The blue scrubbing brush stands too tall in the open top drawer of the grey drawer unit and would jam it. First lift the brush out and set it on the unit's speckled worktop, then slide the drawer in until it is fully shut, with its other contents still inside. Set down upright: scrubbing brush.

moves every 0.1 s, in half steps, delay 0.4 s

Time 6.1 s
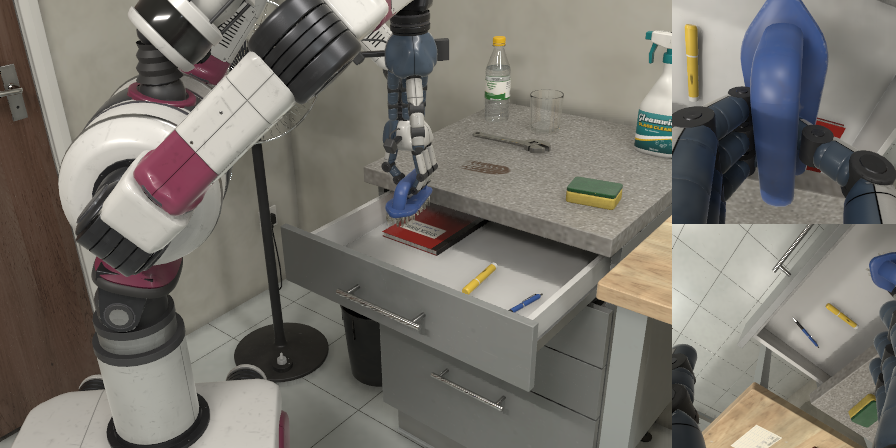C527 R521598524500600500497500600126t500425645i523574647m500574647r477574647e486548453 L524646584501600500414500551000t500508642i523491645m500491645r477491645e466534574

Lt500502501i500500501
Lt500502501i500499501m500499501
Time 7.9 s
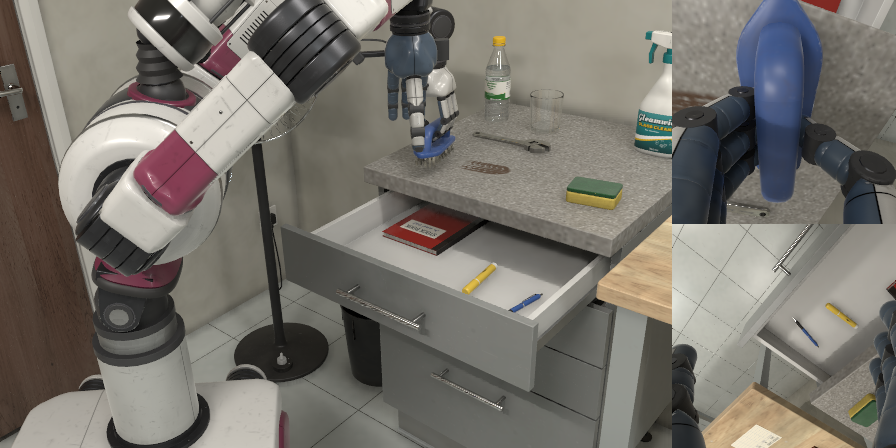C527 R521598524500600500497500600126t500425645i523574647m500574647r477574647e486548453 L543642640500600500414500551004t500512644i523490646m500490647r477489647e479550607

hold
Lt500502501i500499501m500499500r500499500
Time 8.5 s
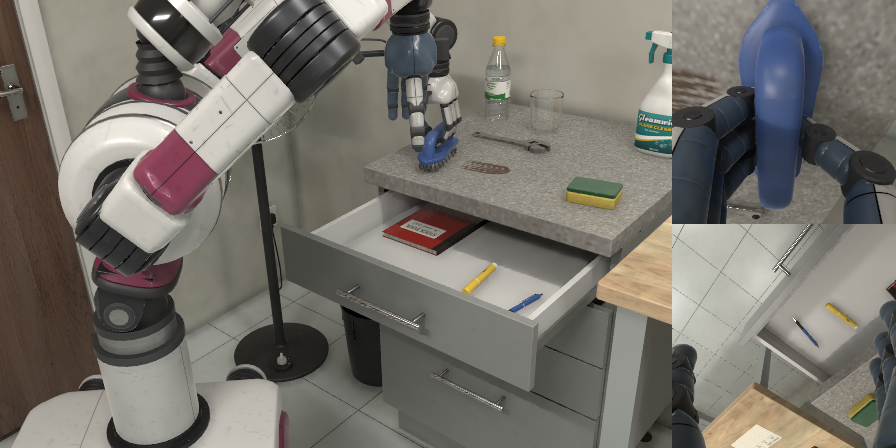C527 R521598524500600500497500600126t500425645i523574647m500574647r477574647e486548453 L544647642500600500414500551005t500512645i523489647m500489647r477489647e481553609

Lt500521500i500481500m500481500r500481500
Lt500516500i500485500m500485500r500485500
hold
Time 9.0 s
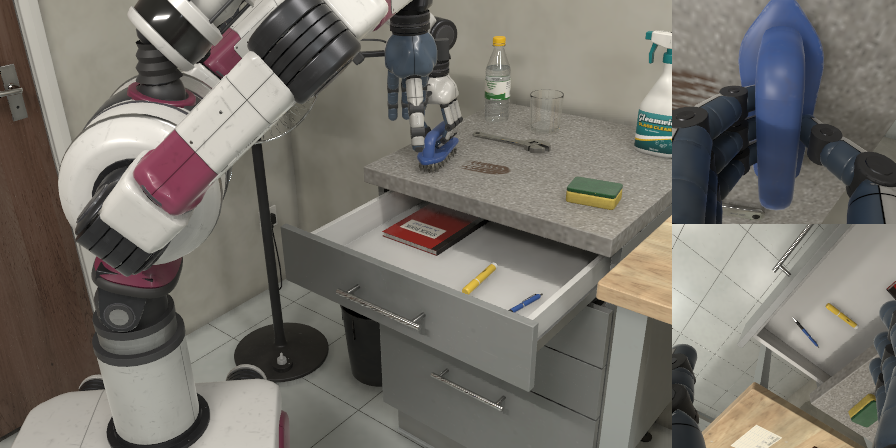C527 R521598524500600500497500600126t500425645i523574647m500574647r477574647e486548453 L544648642500600500414500551026t500522645i523479647m500479647r477479647e481553609

R492546491503482494500t500510500i500490500m500490500r500490500 L500452500t500508500i500492500m500492500r500492500
R485570484505474493500t500512500i500488500m500488500r500488500 L500426497t500516500i500483500m500484500r500483500
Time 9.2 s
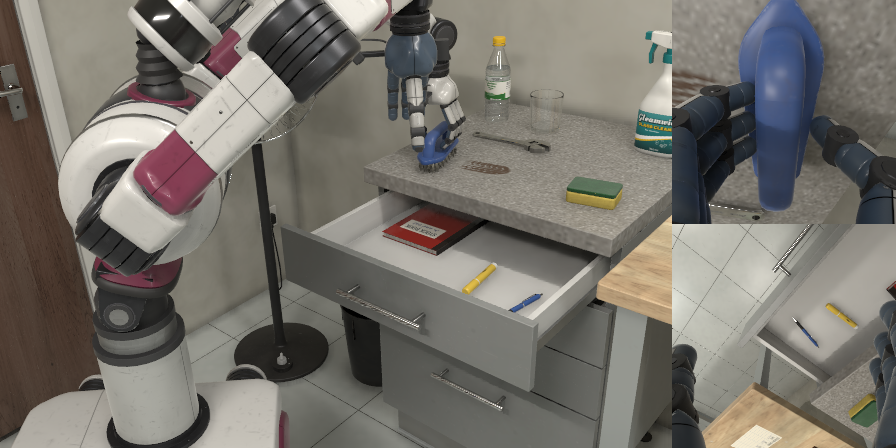C527 R521598524500600500497500600126t500425645i523574647m500574647r477574647e486548453 L544648642500600500414500551045t500532645i523469647m500469647r477470647e481553609

R482586481505468490500t500511500i500489500m500489500r500489500e515532448 L500410497t500524500i500476500m500476500r500476500
R481594482506464489500t500508499i500490499m500490499r500490499 L500406500t500528499i500473499m500476499r500473499
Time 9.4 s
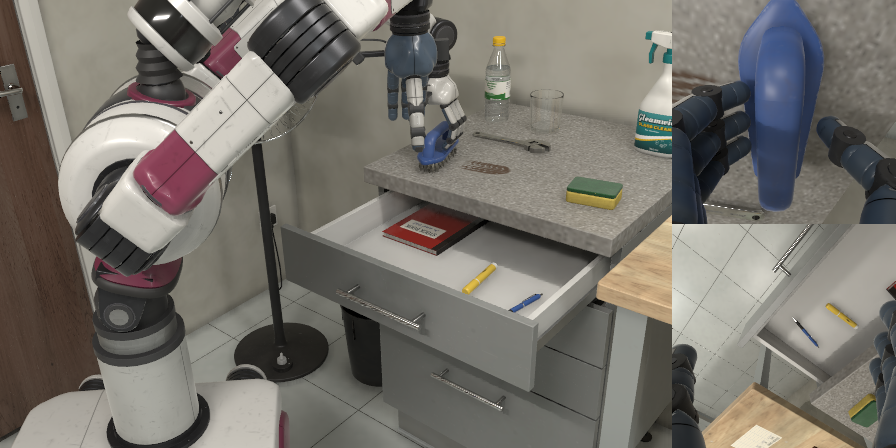C527 R521599524501600500494500600126t500425645i523574647m500574647r477574647e486548452 L544646642500600500414500551049t500534645i523467647m500467647r477467647e480553609

R481594482506464489500t500507499i500489499m500489499r500489499 L500414500t500530499i500476500m500476500r500476500
R481594482506464489500t500506500i500489500m500489500r500489500 L500432500t500523499i500485500r500485500
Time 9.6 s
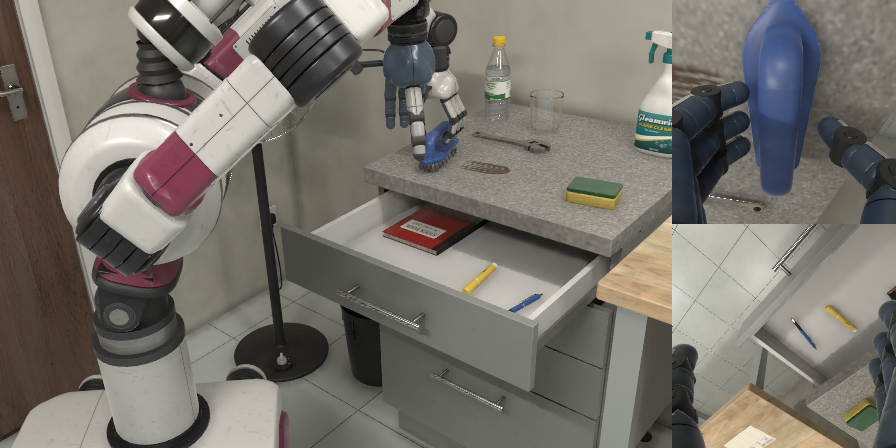C527 R520604523503600501488499599121t500430646i523568647m500568647r477568647e487550448 L544641642500600500414500551054t500537645i523465647m500464647r477464647e478550608

R481594482506462489500t500507500i500488500m500488500r500488500e513540461 L499456501t500513499i500491500r500491500
R482596481505462490500t500507500i500487500m500487500r500487500e516546461 L501480501t500506499i500494499m500494499r500494499
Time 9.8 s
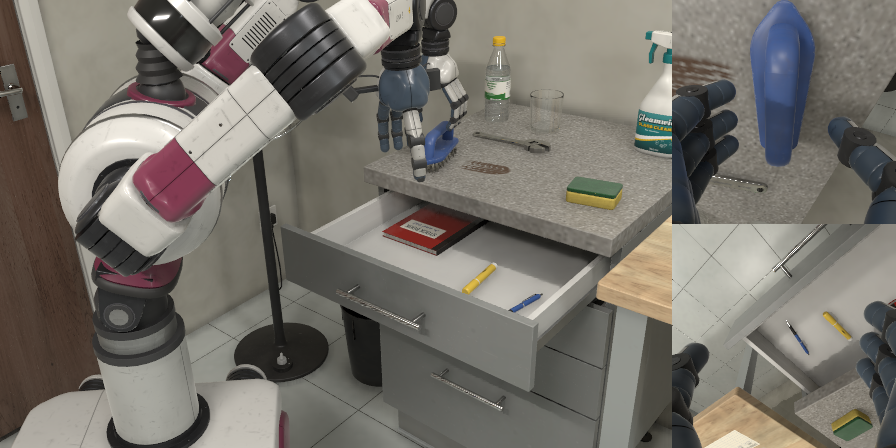C527 R518614521507600504475498597107t500436646i523561647m500561647r477561647e489554442 L544631642501600500414500551082t500550646i523450648m500450647r477450648e476547607

R482596481505464490500t500508500i500488500m500488500r500488500e514546462 Lt500501500r500496499
R484596482506464489500t500509500i500488500m500488500r500488500e513544469 Lt500501500
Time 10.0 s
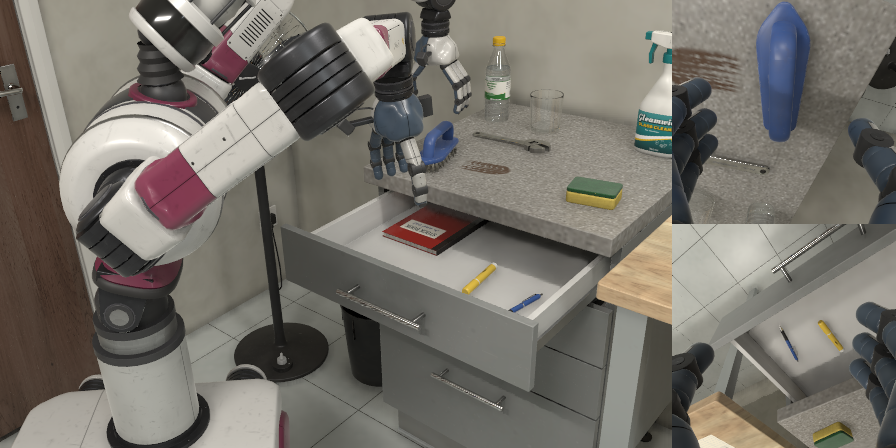C527 R516625519510599507462497593096t500440645i523554646m500554646r477554646e490557438 L544622642501600500414500551114t500567646i523434647m500435647r477434647e474545607

R485596484506466489500t500510499i500495500m500495500r500495500e514548474 Li500499500m500498500
R486600485503476492500t500510500i500495500m500495500r500495500e519552485
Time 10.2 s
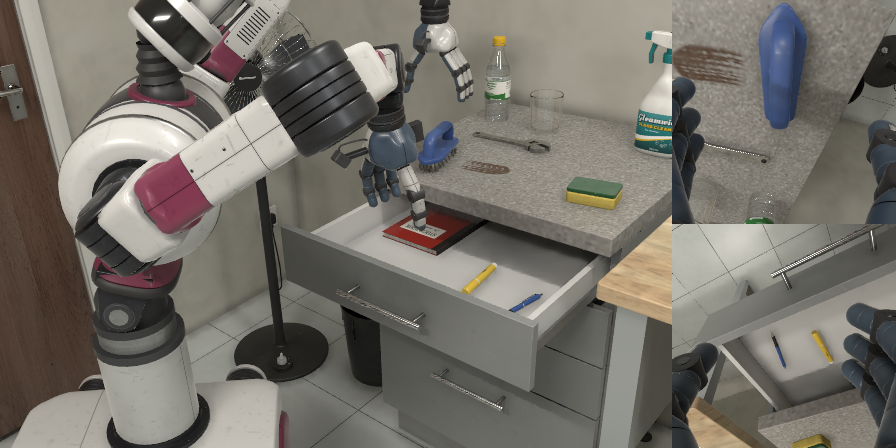C527 R514635517513599511449497586087t500443645i523548647m500548647r477548647e491562434 L544618642501600500414500551126t500575645i523429647m500430647r477429647e474545607

R491604490502488496500t500511500i500496500m500496500r500496500e524556500
R493608493t500510500i500497500m500497500r500497500e528562512
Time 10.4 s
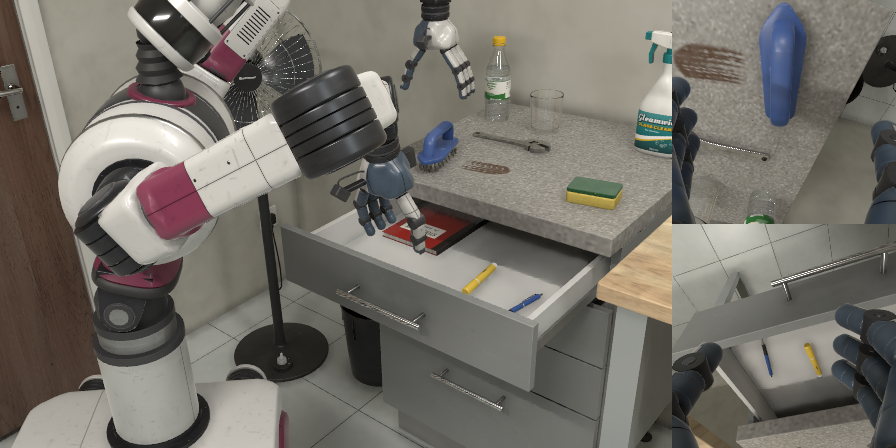C527 R512646515515598514438498578076t500447645i523541647m500541647r477541647e493567431 L544618642500600500414500551126t500576645i523426647m500427647r477427647e474545607

R495610494t500503500i500498500m500498500r500498500e528564515
R496608496t500512498i500492499m500492499r500492499e525566515
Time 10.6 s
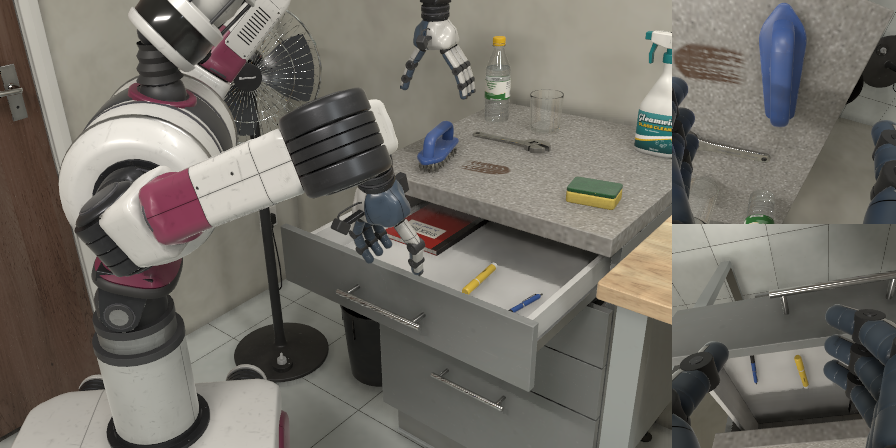C527 R511656514517597518429499570067t500452645i523536647m500536647r477536647e495573429 L544618642500600500414500551126t500576645i523426646m500426646r477426647e474545607

R497598497t500502500i500499500m500499500r500499500e521566516
R497576497t500511498i500495499m500495499r500495499
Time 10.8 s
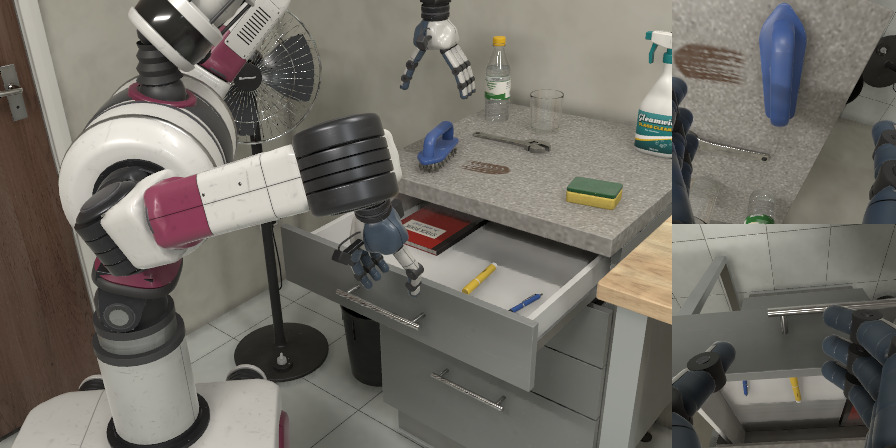C527 R510671513517597519427500568057t500459645i523534647m500534647r477534647e498580430 L544618642500600500414500551126t500576645i523426647m500426647r477426647e474545607

R497552497t500500501i500503500m500503500r500503500
R501524499
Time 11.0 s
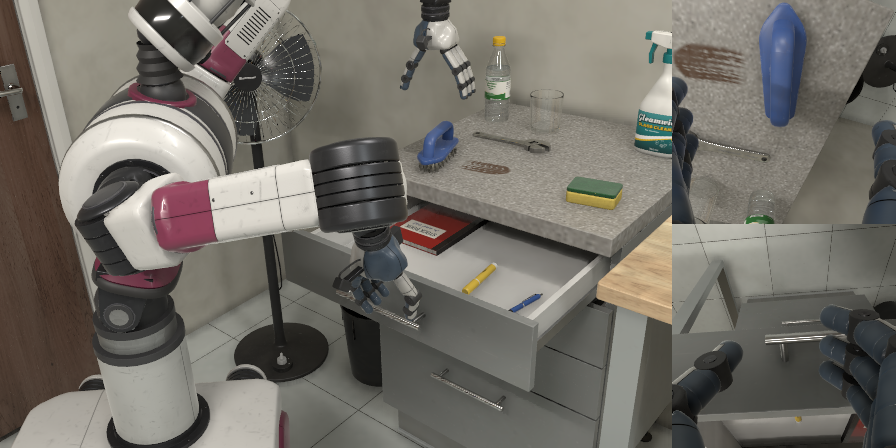C527 R509683512517597519427500568053t500461645i523533647m500533647r477533647e501587432 L544618642500600500414500551126t500576645i523426647m500426647r477426647e474545607

R500508500t500498501
R500500500t500499500
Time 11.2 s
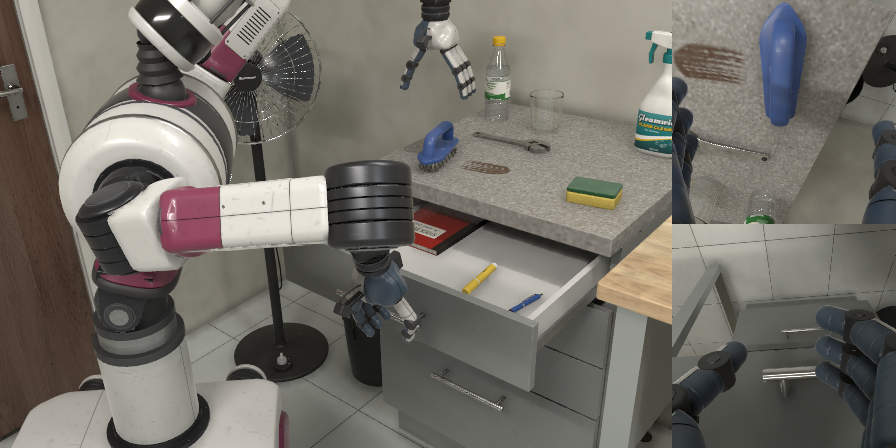C527 R509691512517597519427500568047t500465645i523530646m500530646r477530646e502593434 L544618642500600500414500551126t500576645i523426647m500426647r477426647e474545607

hold
hold
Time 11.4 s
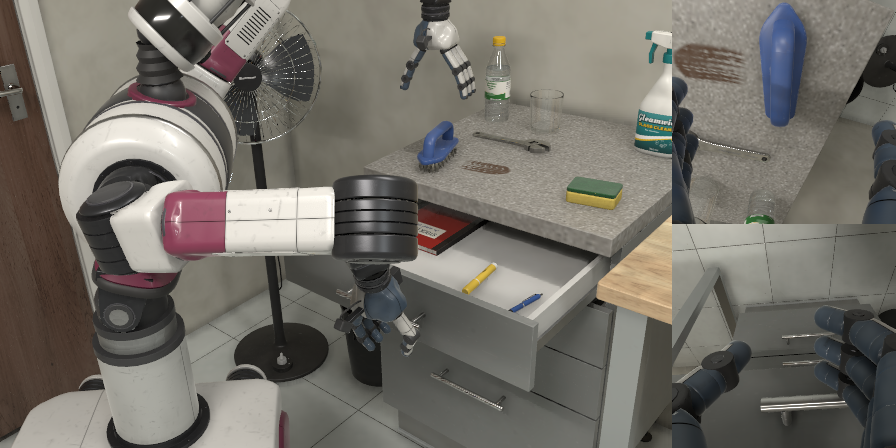C527 R509694512517597519427500568045t500467644i523530646m500530646r477530646e503595434 L544618642500600500414500551126t500576645i523426647m500426647r477426647e474545607

hold
R512500513
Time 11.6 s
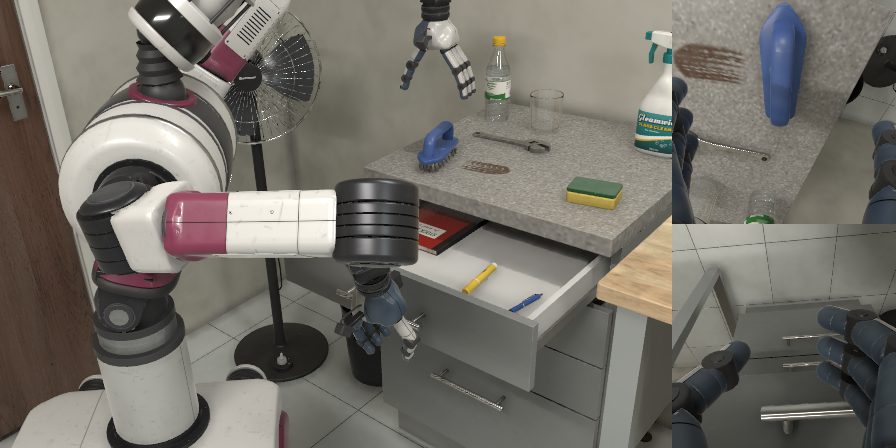C527 R509695512517597519427500568049t500466645i523532646m500532646r477532646e503595434 L544618642500600500414500551126t500576645i523426647m500426647r477426647e474545607

R526500528
R535500538501500499500
R541500544503500497500e510510532 L500500500
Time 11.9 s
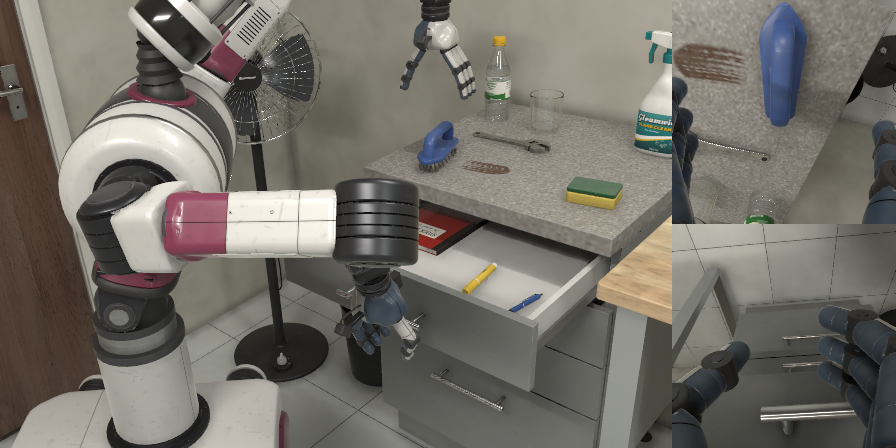C527 R509695512517597519427500568049t500466645i523532646m500532646r477532646e503595434 L544618642500600500414500551126t500576645i523426647m500426647r477426647e474545607

R557500559507500493500e513516540
R566502572507500493500r500501501e514518550
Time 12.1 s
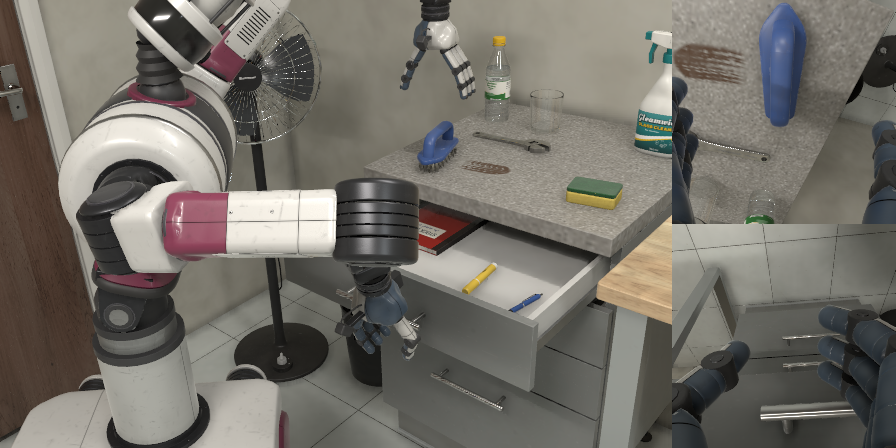C527 R512695515517597519427500568049t500466645i523532646m500532646r477532646e504595437 L544618642500600500414500551126t500576645i523426647m500426647r477426647e474545607

R572502578509502492500e512520557
R573502579509502492500e509522560
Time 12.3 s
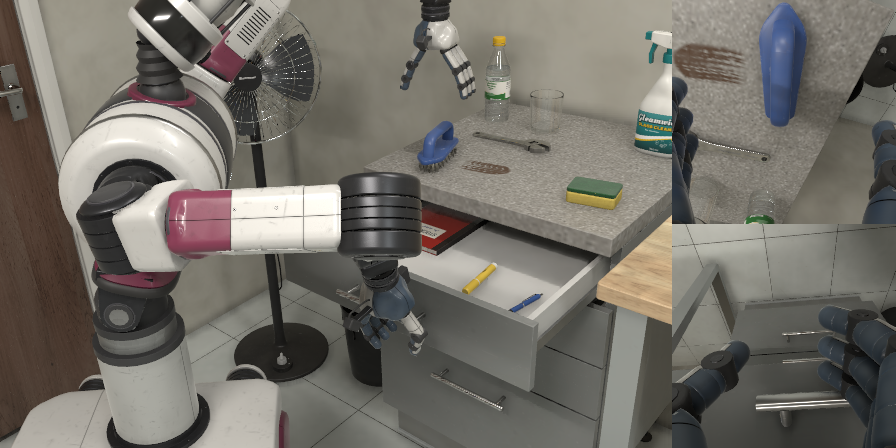C527 R514695517518596520426500568049t500466645i523532646m500532646r477532646e505596440 L544618642500600500414500551126t500576645i523426647m500426647r477426647e474545607

R573502577507502490500e507526561
R572502578510502491500
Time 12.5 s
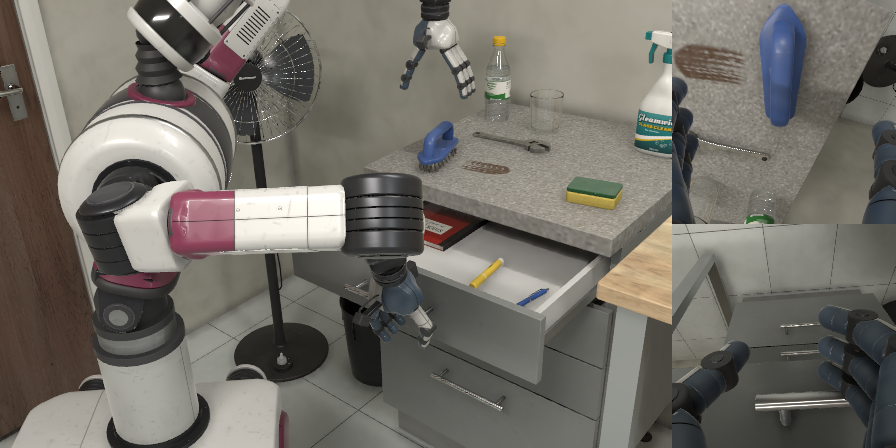C527 R520695524520596522426500567049t500466645i523532646m500532646r477532646e506598445 L544618642500600500414500551126t500576645i523426647m500426647r477426647e474545607

R573504579510502491500
R572502578509502492500
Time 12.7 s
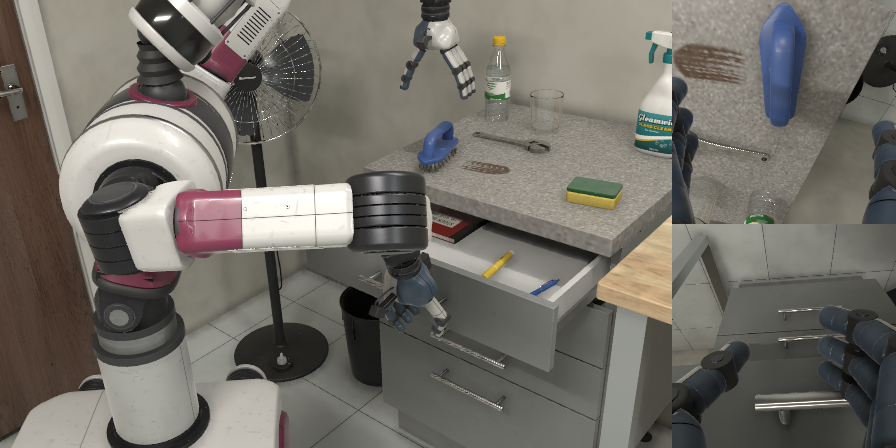C527 R530695534523594525426500567049t500466645i523532646m500532646r477533647e507600452 L544617642500600500414500551126t500576645i523426647m500426647r477426647e474545607

R572502578507502490500e497538568
R569502575507502490500r500501500e492542568
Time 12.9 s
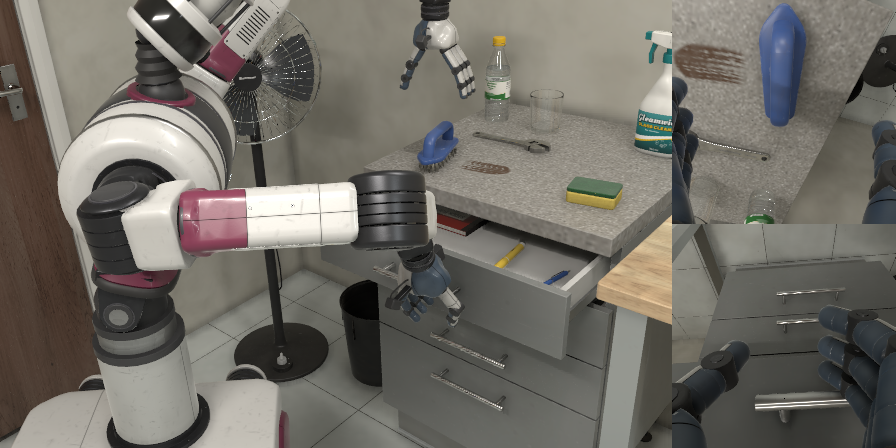C527 R536696540525593527426500567049t500466645i523532646m500532646r477533647e508603458 L544618642500600500414500551126t500576645i523426647m500426647r477426647e474545607

R562502568509502492500
R552502556507502493500
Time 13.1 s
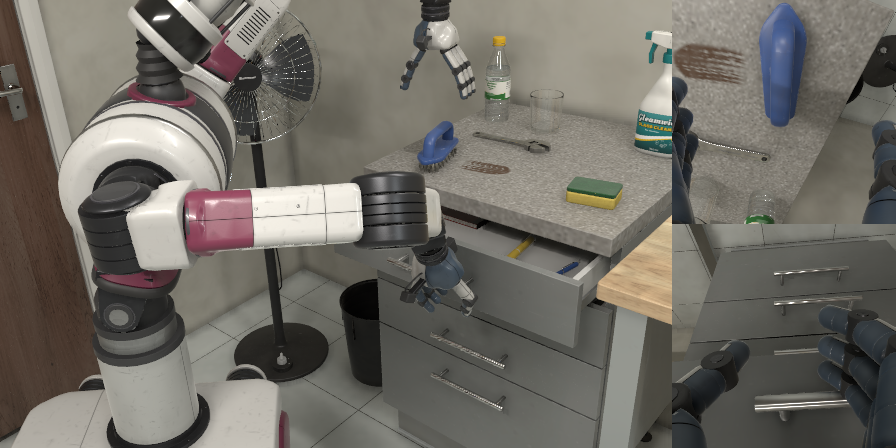C527 R543696549527591531426499567049t500466645i523532646m500532646r477533647e508606465 L544618642500600500414500551126t500576645i523426647m500426647r477426647e474545607

R538502541
R527500529503502497500
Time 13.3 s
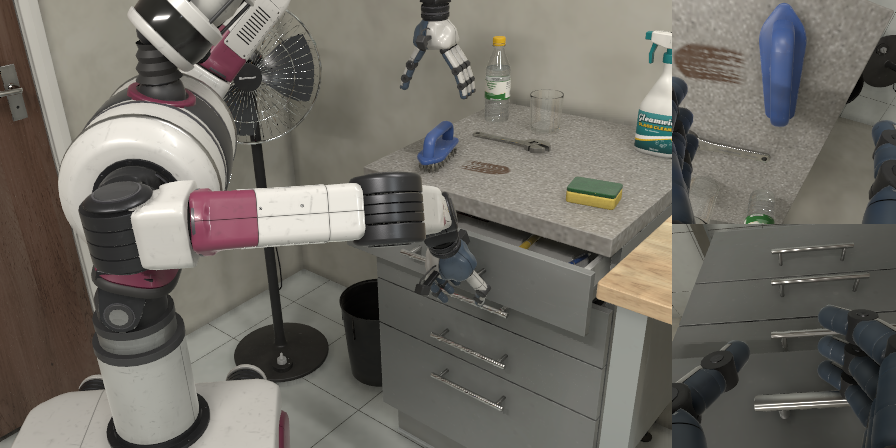C527 R551696557530589533426500567049t500466645i523532646m500532646r477533647e507611473 L544618642500600500414500551126t500576645i523426647m500426647r477426647e474545607

R522500524
R519498521
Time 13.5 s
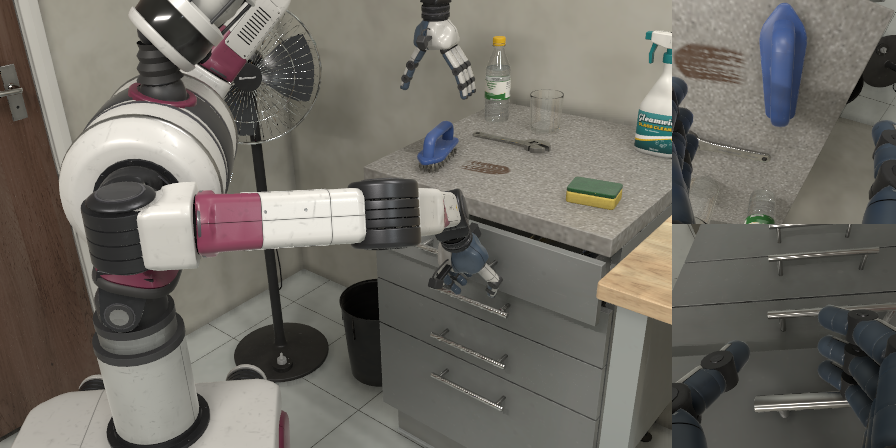C527 R557697564532588536426500568049t500466645i523532646m500532646r477533647e506614479 L544618642500600500414500551126t500576645i523426647m500426647r477426647e474545607

R512500513r500501499
R504502502499500499500r500500499
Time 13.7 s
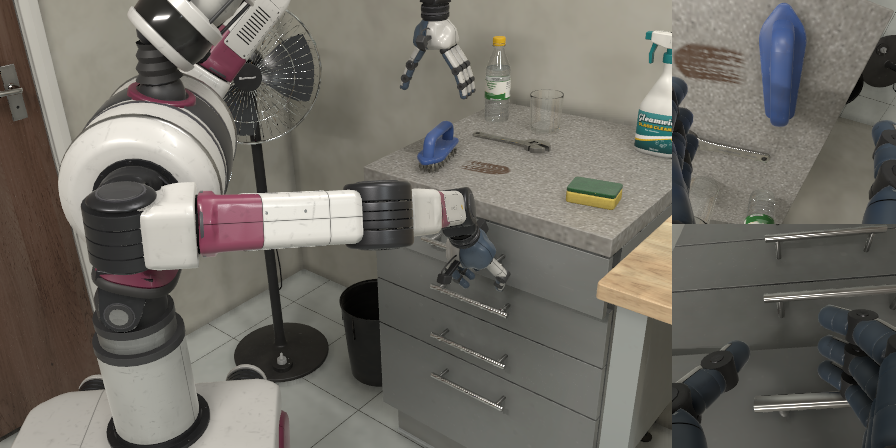C527 R561697568533587536426500568049t500466645i523532646m500532646r477533647e504617483 L544618642500600500414500551126t500576645i523426647m500426647r477426647e474545607

hold
hold
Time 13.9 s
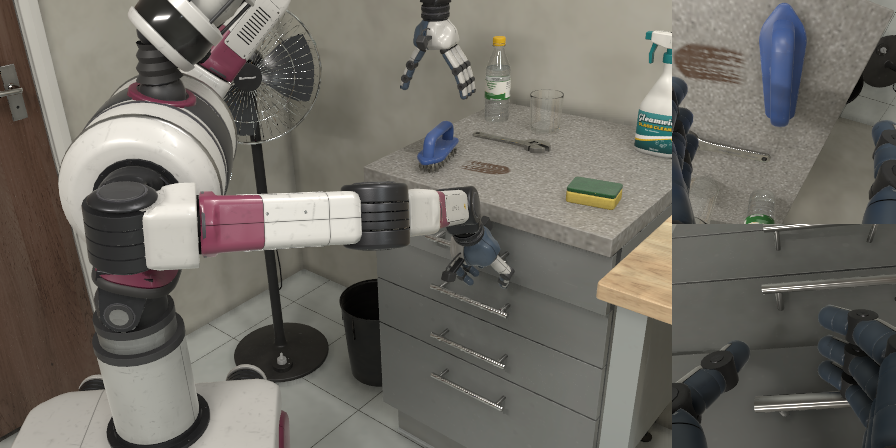C527 R563696571533587537427499568049t500466645i523532646m500532646r477533647e503618487 L544618642500600500414500551126t500576645i523426647m500426647r477426647e474545607

R486496485t500495500i500505500m500505500r500504500
R470492468t500487500i500513501m500513501r500512501
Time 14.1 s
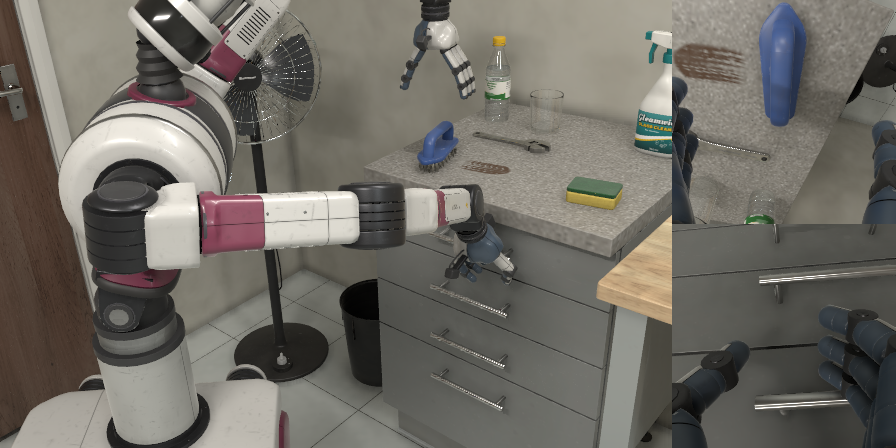C527 R564697571534587537427500568049t500466645i523532646m500532646r477534646e503619488 L544618642500600500414500551126t500576645i523426647m500426647r477426647e474545607

R455484451t500479500i500521500m500521500r500520500e521456426
R446476441t500476500i500524500m500524500r500523500e519450417
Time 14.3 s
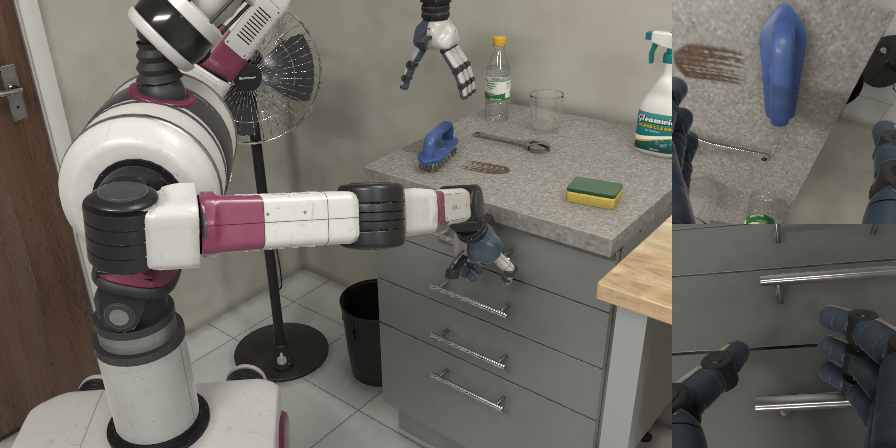C527 R564697571534587536427500568049t500466645i523532646m500532646r477533646e503619488 L544618642500600500414500551126t500576645i523426647m500426647r477426647e474545607

R446464441t500471500i500523500m500523500r500528500e515446421
R451458447t500474500i500519501m500519501r500519501
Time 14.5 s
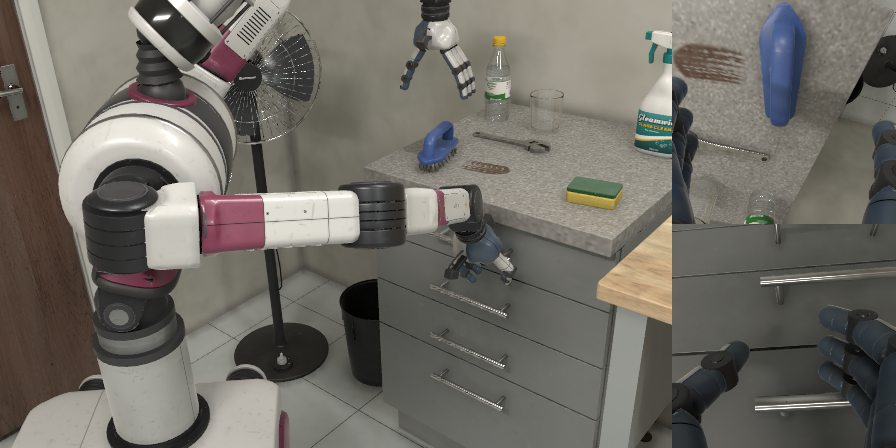C527 R562696569534587536427501568053t500464645i523534646m500534646r477535646e505615483 L544618642500600500414500551126t500576645i523426647m500426647r477426647e474545607

R463464463t500483499
R477474475t500491498i500509499m500509499r500507499
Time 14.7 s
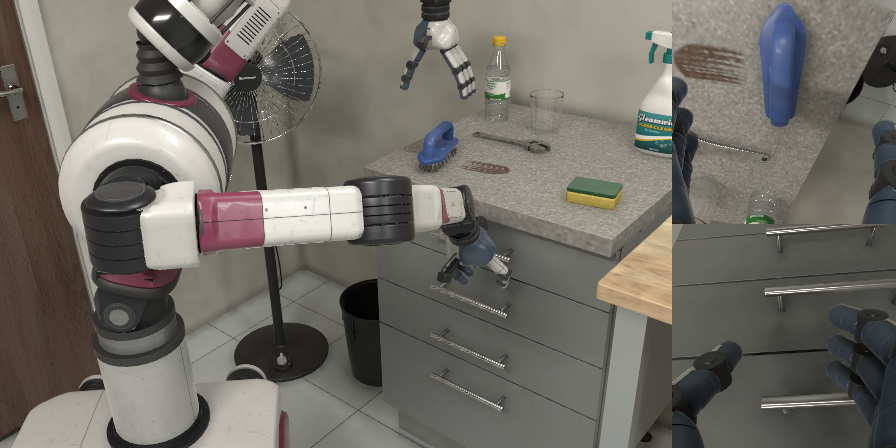C527 R555693562535586537427501568083t500449645i523551647m500551647r477550647e507610474 L544618642500600500414500551126t500576645i523426647m500426647r477426647e474545607

R489488488t500497499i500505499m500505499
hold
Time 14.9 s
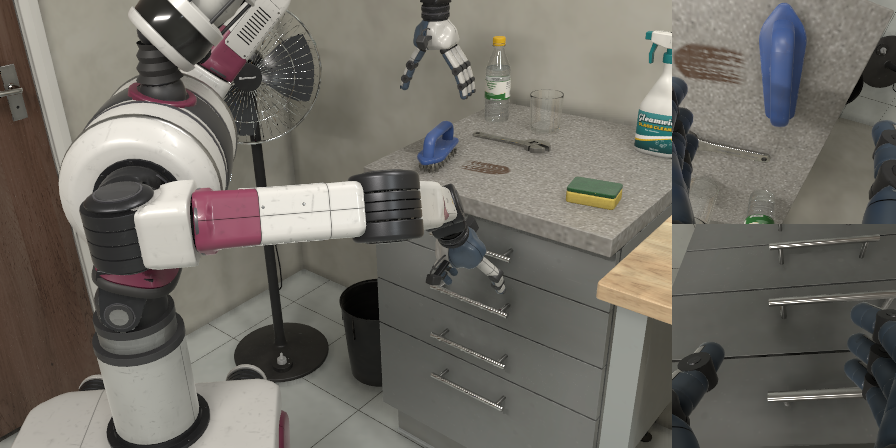C527 R551690557535586537427501568106t500437646i523561647m500561647r477563647e508604466 L544618642500600500414500551126t500576645i523426647m500426647r477426647e474545607

hold
hold
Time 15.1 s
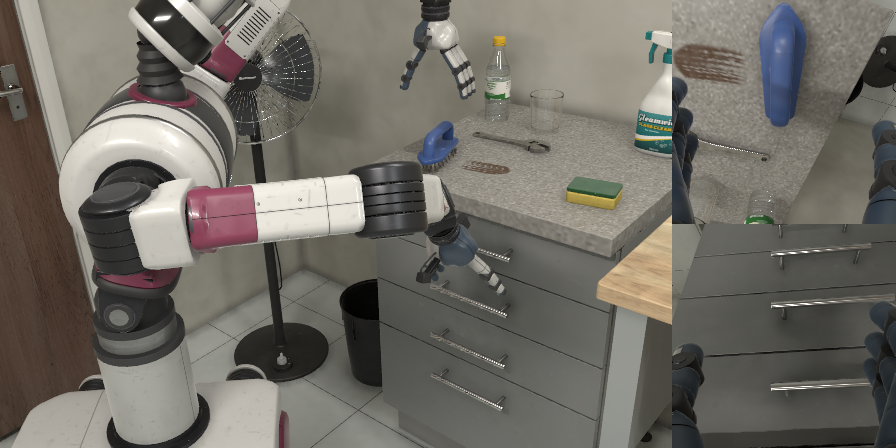C527 R547686553535586537427501568126t500426646i523570648m500570648r477570647e508600463 L544618642500600500414500551126t500576645i523426647m500426647r477426647e474545607

hold
hold
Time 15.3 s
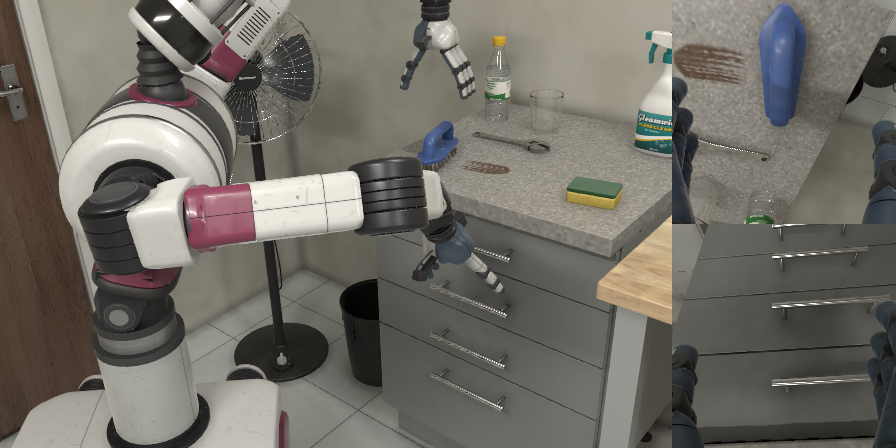C527 R547685553534587537427500568126t500424645i523573647m500573647r477573647e508600463 L544618642500600500414500551126t500576645i523426647m500426647r477426647e474545607

R500500500
hold
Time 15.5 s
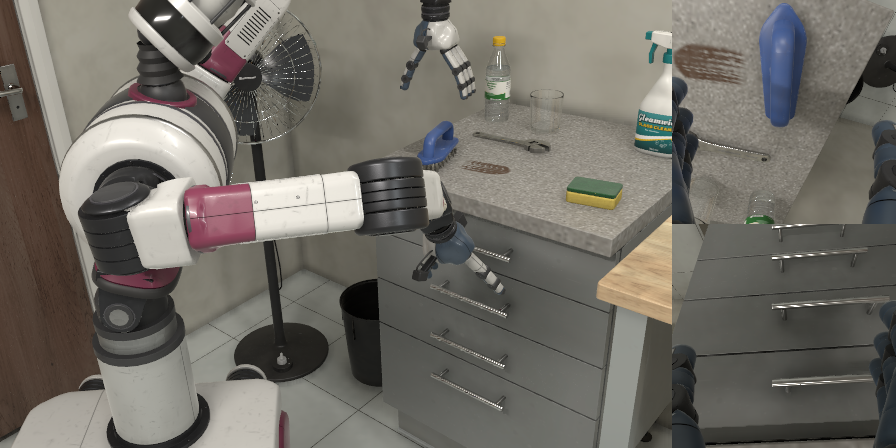C527 R547685553534587536427500568126t500424645i523574647m500574647r477574646e508600463 L544618642500600500414500551126t500576645i523426647m500426647r477426647e474545607

hold
hold
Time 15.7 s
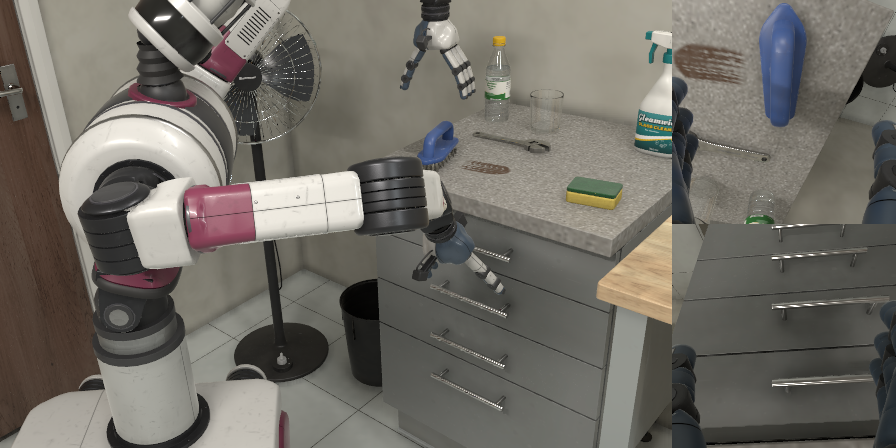C527 R547685553534587536427500568126t500424645i523574647m500574647r477574646e508600463 L544618642500600500414500551126t500576645i523426647m500426647r477426647e474545607

hold
hold
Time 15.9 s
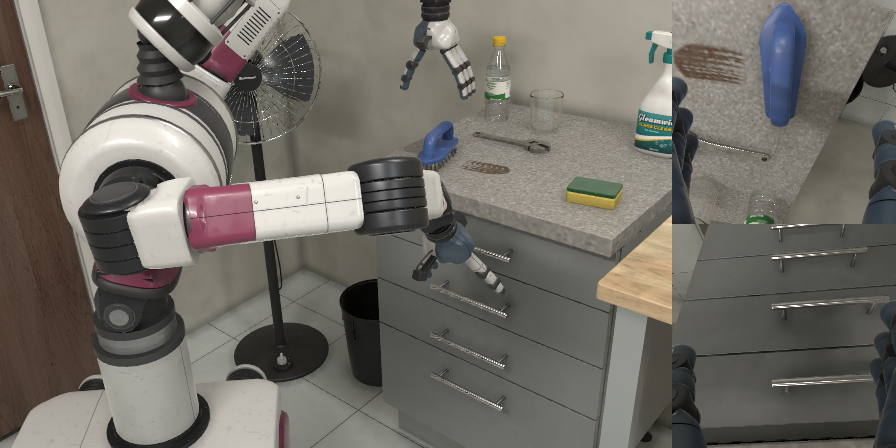C527 R547685553534587536427500568126t500424645i523574647m500574647r477574646e508600463 L544618642500600500414500551126t500576645i523426647m500426647r477426647e474545607

hold
hold
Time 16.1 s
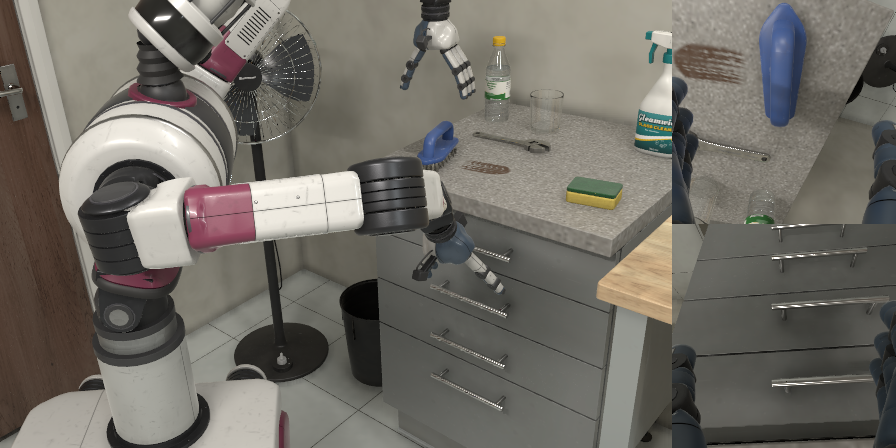C527 R547685553534587536427500568126t500424645i523574647m500574647r477574646e508600463 L544618642500600500414500551126t500576645i523426647m500426647r477426647e474545607

done
